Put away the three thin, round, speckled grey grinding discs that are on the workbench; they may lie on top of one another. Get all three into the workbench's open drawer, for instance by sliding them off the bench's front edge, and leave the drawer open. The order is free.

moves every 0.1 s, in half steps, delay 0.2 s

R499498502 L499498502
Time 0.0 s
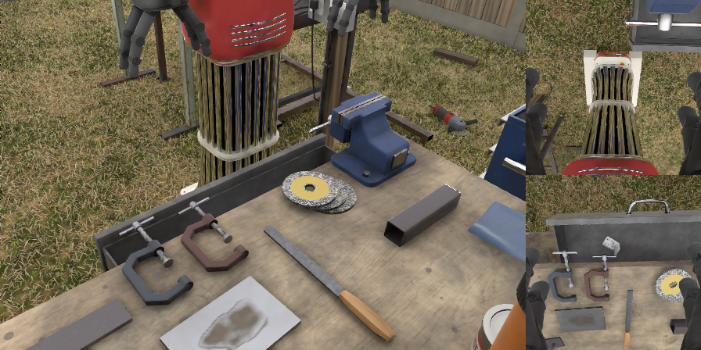C537 R457582453500600500577500563126t518426647i518574647m482574647r482426647e404521516 L556589526500600500423500437126t518574647i518426647m482426647r482574647e596544596

hold
R494498501
R488502499 L499496502
R484506499498500499500e479516498
R478510497e472524495
R471516497498502499500e465528495
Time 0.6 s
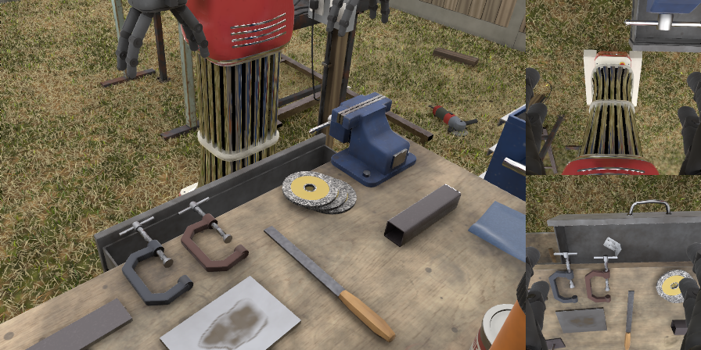C537 R456583453500600500577500563126t518426647i518574647m482574647r482426647e403521516 L556589526500600500423500437126t518574647i518426647m482426647r482574647e596544596

R468520498497502498500e462532496
R466524496497500498500e457540495
R466528496497500498500e456548494
R467532495495500497500e456554494
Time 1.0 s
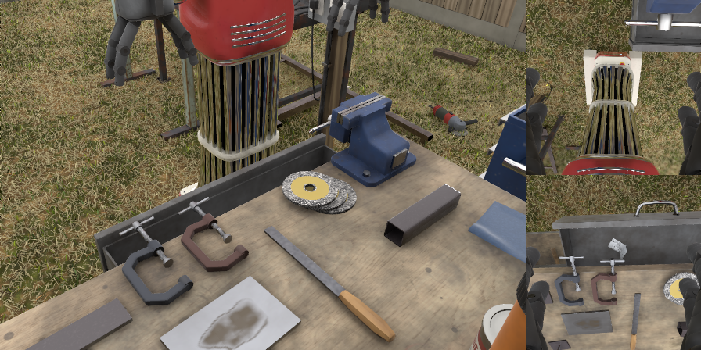C537 R449588452502600498578500563126t518426647i518574647m482574647r482426647e394529515 L556589526500600500423500437126t518574647i518426647m482426647r482574647e596544596

R470536494495500497500e454562493
R475538495493498496500e455568491
R480540494492498494500e460572492
R487544494492498494500e462582491
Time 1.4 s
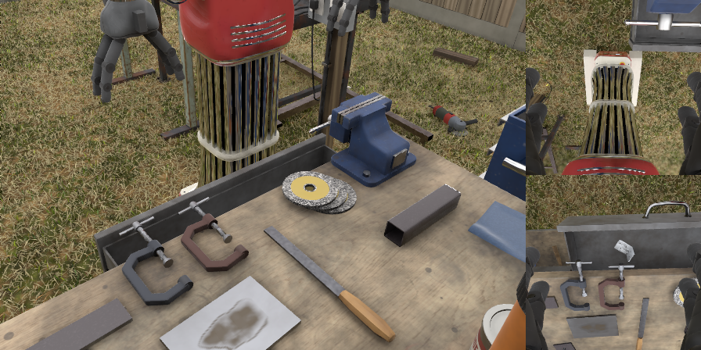C537 R443596450505600494578500563126t518426647i518574647m482574647r482426647e384542513 L556589526500600500423500437126t518574647i518426647m482426647r482574647e596544596

R494544494492498494500e469590489
R503542492490498493500e475588490
R510540492487498491500e482590490
R517536492487498491500e490590490
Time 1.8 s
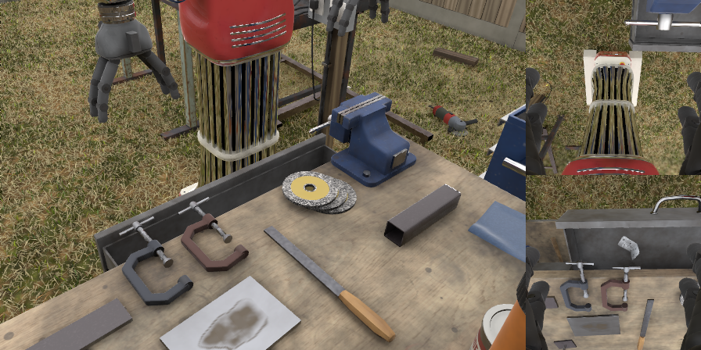C537 R442605449509599489577501564126t518426647i518574647m482574647r482426647e378556512 L556589526500600500423500437126t518574647i518426647m482426647r482574647e596544596

R526532494485498490500
R532528492486500488500
R539522492486500488500e512584489
R542516495486500488500e521582487
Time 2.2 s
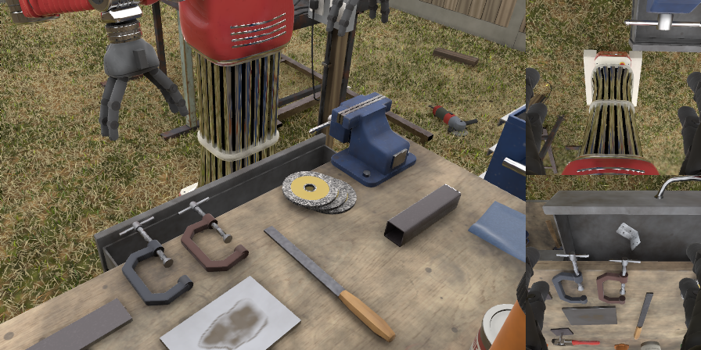C537 R447614446517596478576501565126t518426647i518574647m482574647r482426647e376581509 L556589525500600500423500437126t518574647i518426647m482426647r482574647e596544596

R544510496485500487500e524578490
R544506496485500487500e524572492
R544502496486500488500e531566490
R543496498488502489500e534560489
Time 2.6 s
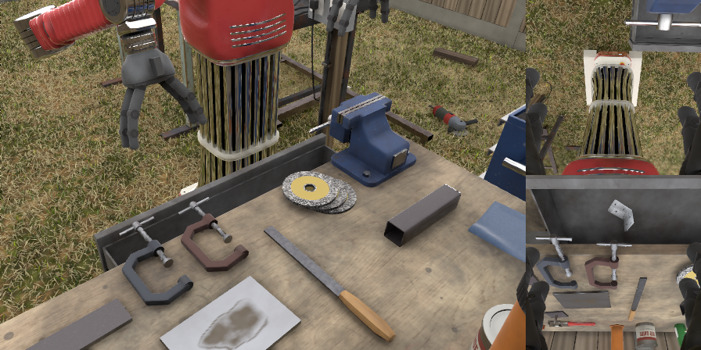C537 R457617444526591467576502565126t518426647i518574647m482574647r482426647e381598506 L556589526500600500423500437126t518574647i518426647m482426647r482574647e596544596

R540494498488502489500e532552492
R534492499491502489500e528542495
R531490501491500489500e524536497
R523492501493500493500e521530497
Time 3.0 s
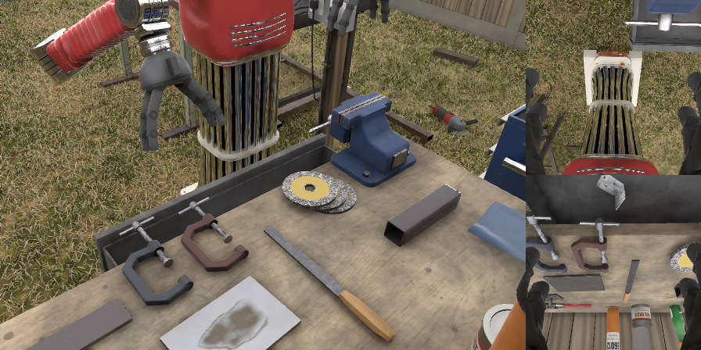C537 R465616443532586460577501564126t518426647i518574647m482574647r482426647e386606505 L556589525500600500423500437126t518574647i518426647m482426647r482574647e596544596

R519492501494500494500e519522496
R513494502e511514498
R506496502498500499500e506508499
R500496500498502499500
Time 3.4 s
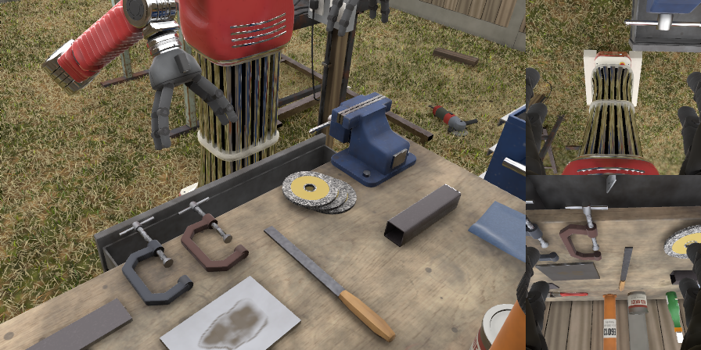C537 R470615443536582456577500564126t518426647i518574647m482574647r482426647e392613504 L556589526500600500423500437126t518574647i518426647m482426647r482574647e596544596

hold
R499498502500500500500
hold
R507498500t500503500i500497500m500497500r500503500
R529500493502500501500t500506500i500494500m500494500r500506500
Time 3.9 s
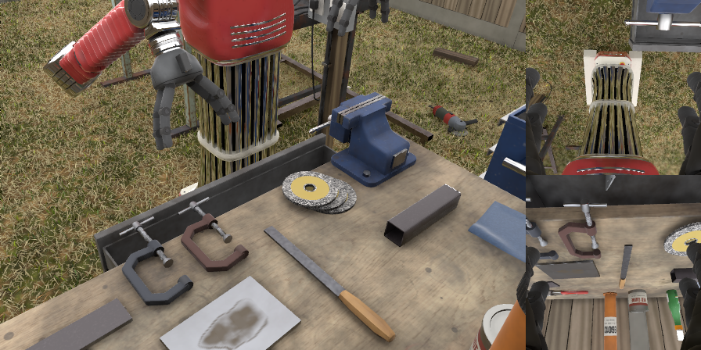C537 R471615443536582456577500563126t518426647i518574647m482574647r482426647e392614504 L556589526500600500423500437126t518574647i518426647m482426647r482574647e596544596

R555504487505500503500t500509500i500491500m500491500r500509500
R581510477507500504500t500510500i500490500m500490500r500510500
R596512473507500504500t500509500i500490500m500490500r500510500
R600512473506500506500t500507500i500489500m500489500r500511500
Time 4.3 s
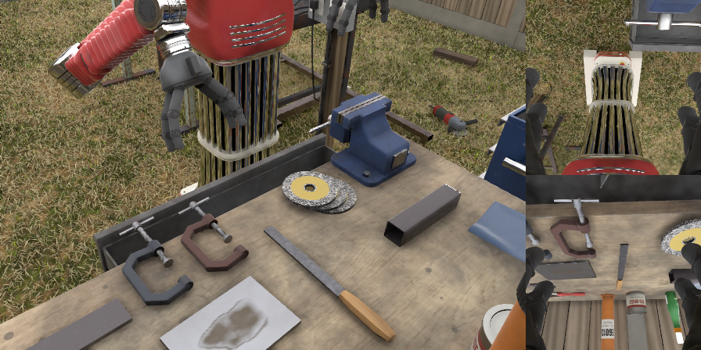C537 R479616441535584458577500563116t518434647i518566647m482566647r482434647e403614497 L556589526500600500423500437126t518574647i518426647m482426647r482574647e596544596

R602514475506500506500t500506500i500489500m500489500r500511500
R601514476507500504500t500505500i500489500m500489500r500511500
R602518475507500504500t500506500i500489500m500489500r500511500
R600520473506500506500t500507500i500496500m500496500r500504500
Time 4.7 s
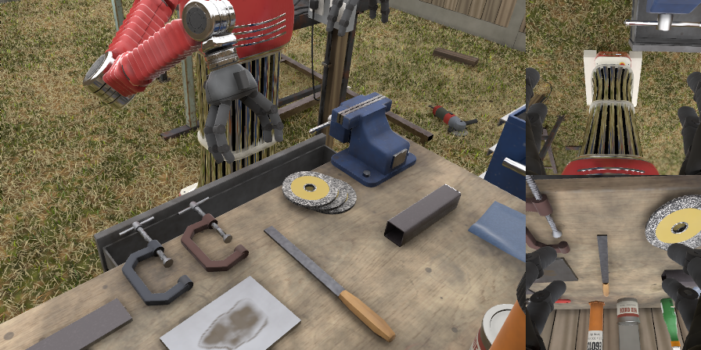C537 R498619436531587462577500563096t518442647i518555647m482555647r482445647e420614491 L556589526500600500423500437126t518574647i518426647m482426647r482574647e596544596

R599524475504500505500t500508500i500496500m500496500r500504500
R597526474505500503500t500509500i500497500m500497500r500503500
R594530475507500504500t500502500i500490499m500490499r500510499
R592536475507500504500t500497500i500500499m500500499r500500499
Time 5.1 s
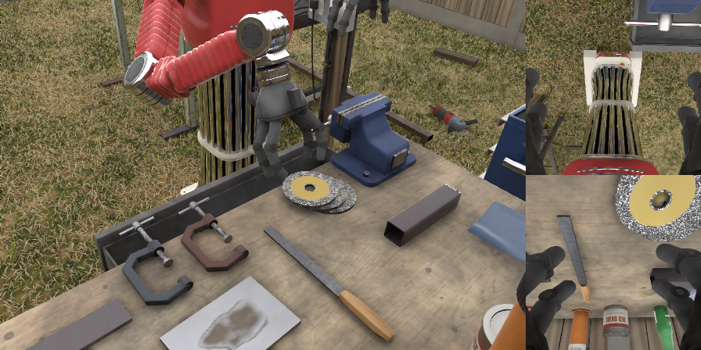C537 R522625429527590467577500563078t518452647i518546647m482546647r482454647e449610488 L556589525500600500423500437126t518574647i518426647m482426647r482574647e596544596

R585544478505500503500t500499500i500500499m500500499r500500499
R568548481505500503500t500504499i500503500m500503500r500497500
R549548488503500502500t500513499i500483498m500483498r500517498
R530542491502502501500t500500499i500500501m500500501r500500501
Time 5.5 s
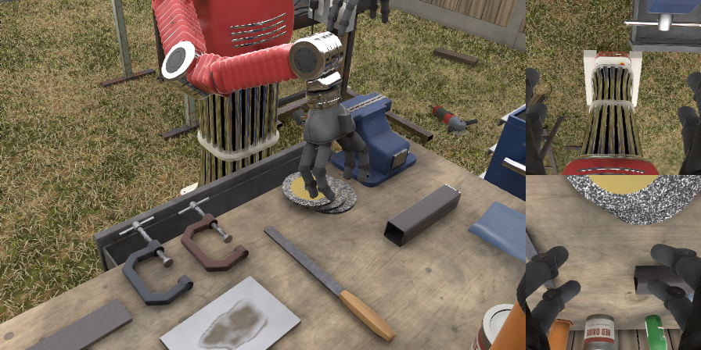C537 R541633424523593472577500564074t518453647i518543646m482543646r482457646e469603490 L556589525500600500423500437126t518574647i518426647m482426647r482574647e596544596

R515532496502502501500t500499500
R504514498t500498500i500507501m500507501r500493501
Rt500500501i500504500m500504500r500496500
hold
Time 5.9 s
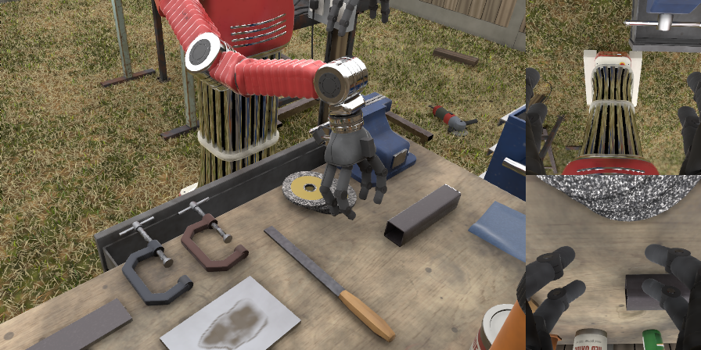C537 R547641422521594474578500563068t518457646i518540647m482540647r482460647e475601492 L556589525500600500423500437126t518574647i518426647m482426647r482574647e596544596

R499498502
hold
R499504502
R499508502
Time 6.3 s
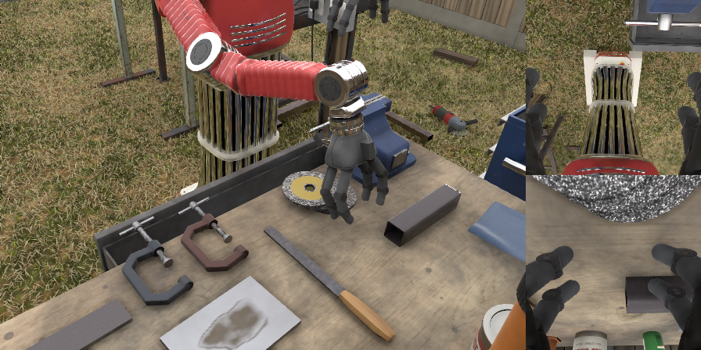C537 R547642422521594473578500563069t518457647i518542647m482542647r482458647e475602492 L556589525500600500423500437126t518574647i518426647m482426647r482574647e596544596

R499508502
R499506502
R499508502
R499508502
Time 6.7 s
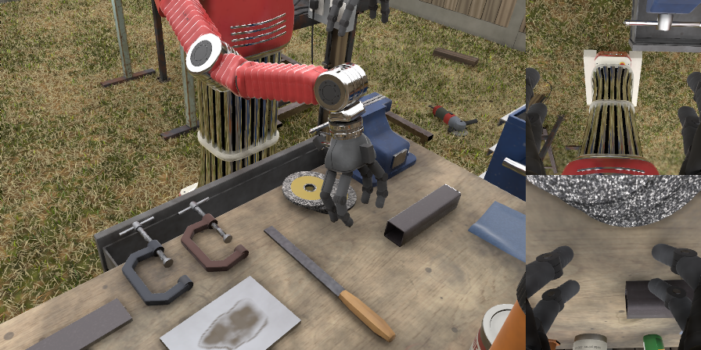C537 R547644422521594474578500563069t518457647i518542647m482542647r482458647e475603492 L556589525500600500423500437126t518574647i518426647m482426647r482574647e596544596

R499510502
R499508502
R499508502
R499508502
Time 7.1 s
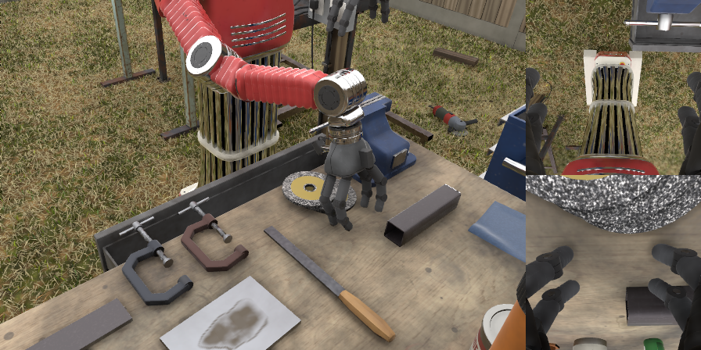C537 R547647422521594474578500563069t518457647i518542647m482542647r482458647e475604493 L556589525500600500423500437126t518574647i518426647m482426647r482574647e596544596

R499508502
R499496502i500501500
hold
hold
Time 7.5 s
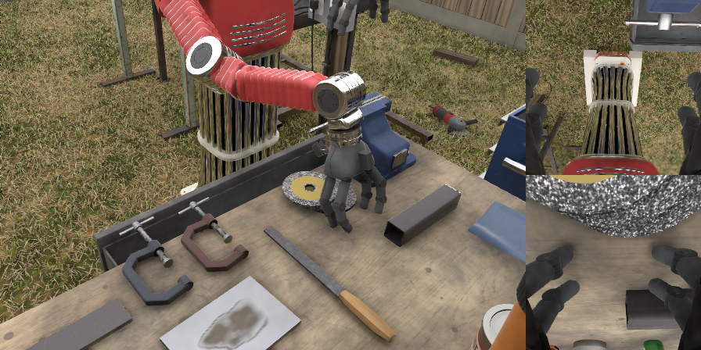C537 R547647422522594474578500563069t518457647i518542646m482542647r482458647e475604493 L556589526500600500423500437126t518574647i518426647m482426647r482574647e596544596

hold
hold
hold
R483498515507500504500
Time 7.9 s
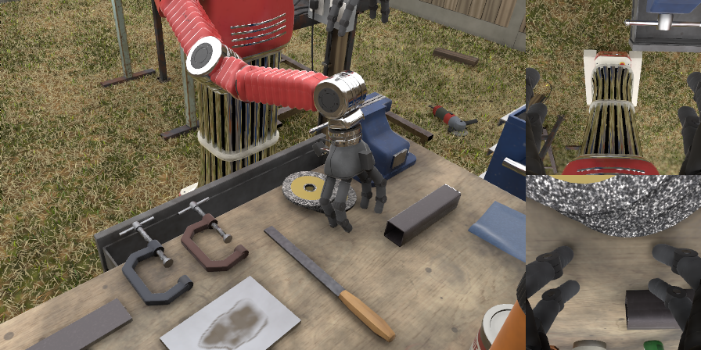C537 R547647422521594474578500563070t518457647i518543646m482542647r482458647e475604493 L556589526500600500423500437126t518574647i518426647m482426647r482574647e596544596

R467498531512500511500
R454498536517500514500
R445500538520498516500
R443502538520498516500
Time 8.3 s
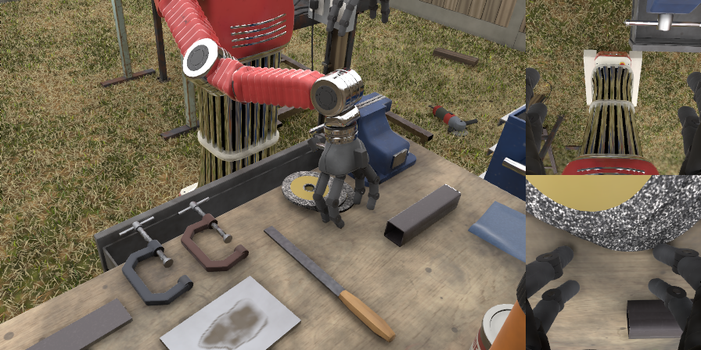C537 R542647427516597481578500563071t518457647i518544646m482542647r482458647e472605492 L556589526500600500423500437126t518574647i518426647m482426647r482574647e596544596

R443502538520500516500i500498501
R448502537518500517500
R458500534515500513500i500496500e477500492
R466500532510500510500t500501499i500496500e471504493
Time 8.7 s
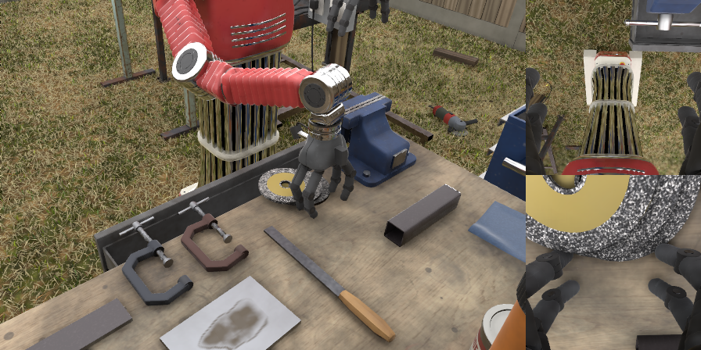C537 R530648436504600495578500563072t518457647i518545647m482542647r482458647e466607490 L556589525500600500423500437126t518574647i518426647m482426647r482574647e596544596

R468498529e462508491
R473498530i500497500e455508491
R474498528e456504490
R482500519e473504494
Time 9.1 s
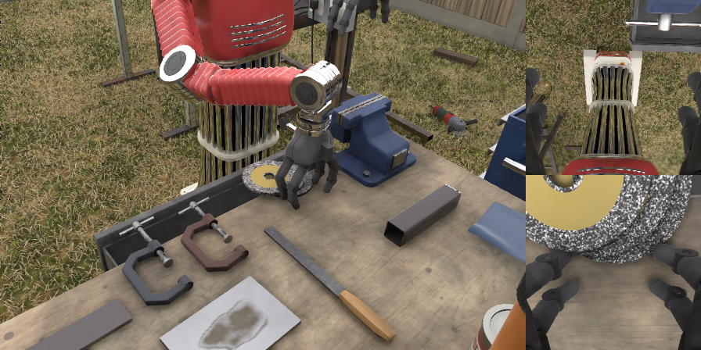C537 R523648442500600499578500563070t518457646i518543647m482542647r482458647e458608489 L556589525500600500423500437126t518574647i518426647m482426647r482574647e596544596

Ri500499500e489500498
Ri500501500
hold
hold
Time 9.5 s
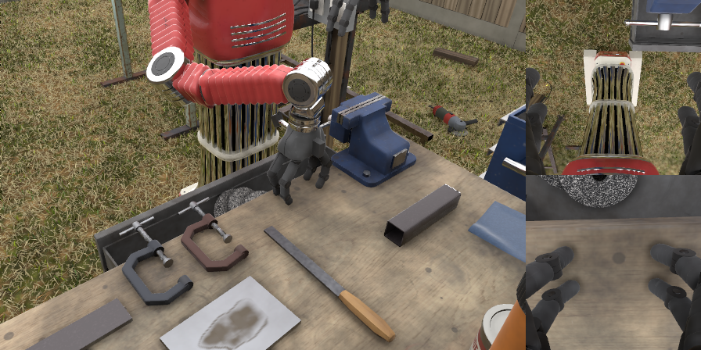C537 R521649444500600499578500563068t518457646i518541647m482542647r482458647e454609488 L556589525500600500423500437126t518574647i518426647m482426647r482574647e596544596

Ri500501500
R501494503
R501492503
R499494502
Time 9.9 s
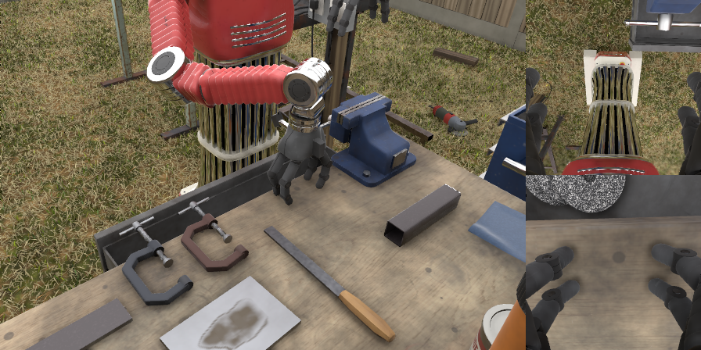C537 R521649444500600500578500563069t518457646i518542647m482542647r482458647e454609488 L556589525500600500423500437126t518574647i518426647m482426647r482574647e596544596

hold
hold
R498466503t500497501i500504500m500503500r500497500e494476491
R496434507t500493501i500507500m500507500r500493500e491450482
R489410512t500490500i500510500m500510500r500490500e480434479
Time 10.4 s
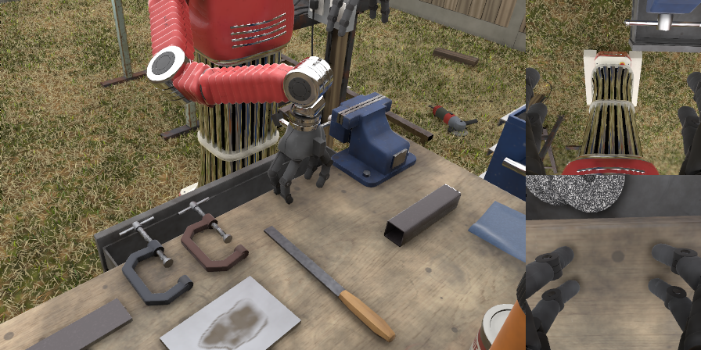C537 R521648445500600500577500563069t518457646i518542647m482543647r482457647e453607487 L556589525500600500423500437126t518574647i518426647m482426647r482574647e596544596

R483406522t500489500i500511500m500512500r500488500e470428480
R474404531t500491500i500510500m500510500r500490500e459424482
R467410538t500494500e454426486
R467428538e457442492
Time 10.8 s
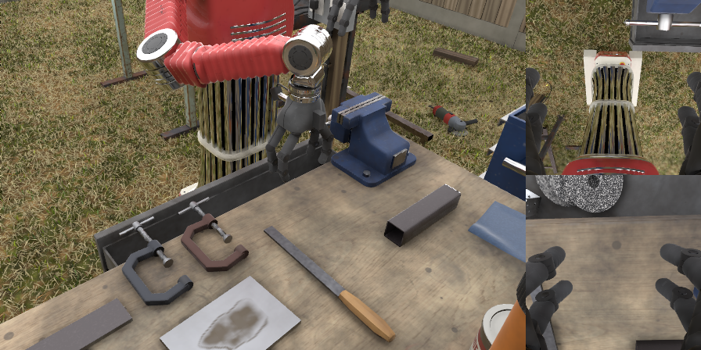C537 R519629448500600499578501563091t518446647i518553647m482553647r482447647e447592483 L556589525500600500423500437126t518574647i518426647m482426647r482574647e596544596

R473446533e463454497
R484470520e477470499
hold
hold
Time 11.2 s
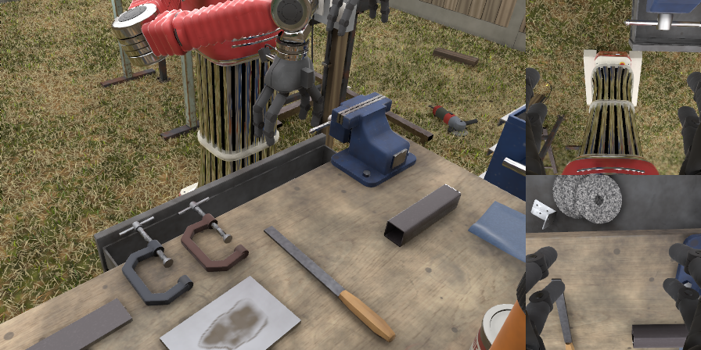C537 R513616455500600499578500563100t518442647i518558647m482558647r482442647e439581482 L556589526500600500423500437126t518574647i518426647m482426647r482574647e596544596

hold
hold
hold
hold
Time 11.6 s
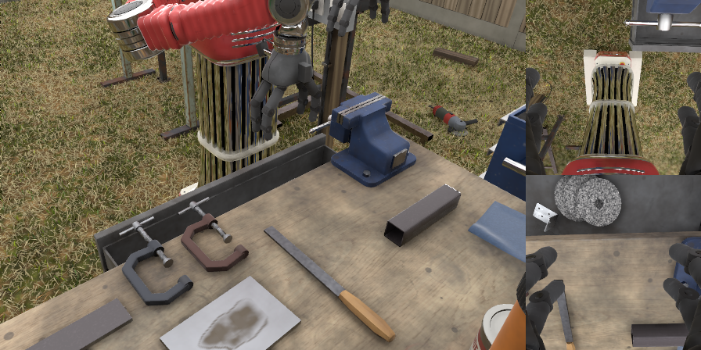C537 R512616455500600499578500563100t518442647i518558647m482558647r482442647e439581482 L556589525500600500423500437126t518574647i518426647m482426647r482574647e596544596

hold
hold
hold
hold
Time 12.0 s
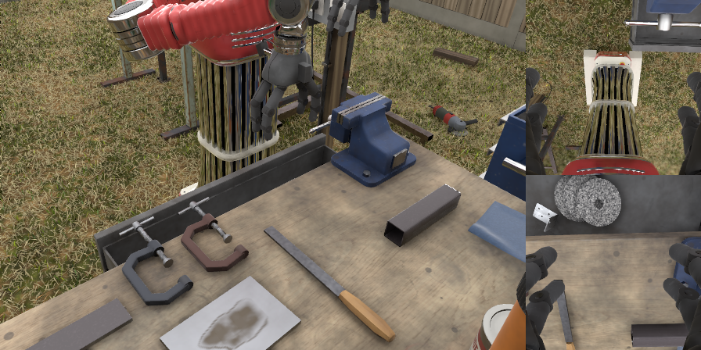C537 R512616455500600500578500563100t518442647i518558647m482558647r482442647e439581482 L556589525500600500423500437126t518574647i518426647m482426647r482574647e596544596

hold
hold
hold
hold
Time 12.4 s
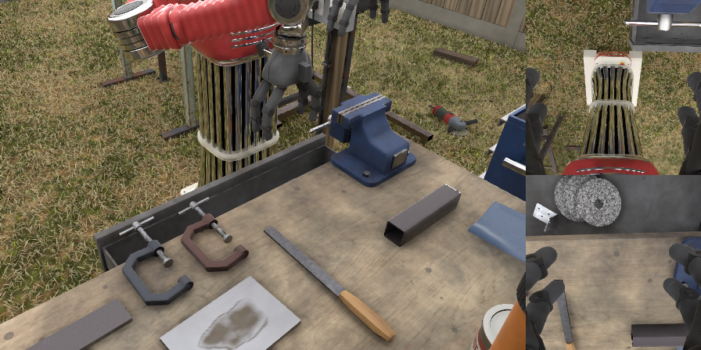C537 R512616455500600500578500563100t518442647i518558647m482558647r482442647e439581482 L556589526500600500423500437126t518574647i518426647m482426647r482574647e596544596

done
